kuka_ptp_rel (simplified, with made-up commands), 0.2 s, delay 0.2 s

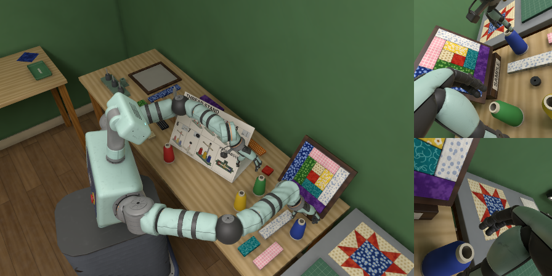R joints 100 64 -93 67 -129 72 -131, 702 -380 137, 0 -1 -100, 82 -57 0, 67, tips 12 -1 105, 20 79 106, 5 79 105. L joints 106 24 -67 76 93 -83 66, 579 -114 215, 0 1 -100, -83 57 0, 67, tips 13 1 105, 20 -79 106, 5 -79 105. Torso joints 175. Base. Camera 91 -837 1287, 27 64 -72, 93 -38 1

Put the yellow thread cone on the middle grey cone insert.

R: GRIP(67.2)
L: PTP_REL {A1 -1.42, A2 -3.05, A3 -1.86, A4 0.09, A5 -3.67, A6 1.17, A7 3.14}
